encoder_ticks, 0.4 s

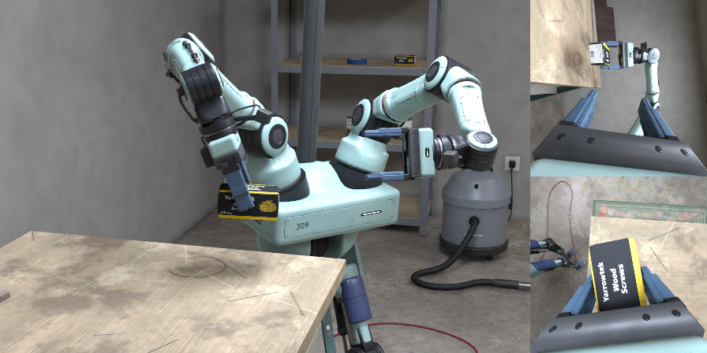R joints 72 27 61 74 -22 75 101, 399 -442 142, 21 28 -94, 86 -51 4, 75. L joints -13 56 8 66 64 81 137, 426 -182 197, -37 -93 0, -26 10 96, 73. Torso joints 329. Camera 1629 -1081 535, -85 47 -25, 49 87 -1
2866,2355,2740,2889,1799,2896,3203,75,1897,2682,2138,2799,2776,2965,3605,73,329

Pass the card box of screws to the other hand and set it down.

2782,2386,2785,2871,1746,2997,3089,65,1837,2885,2143,2552,2791,2982,3793,73,329
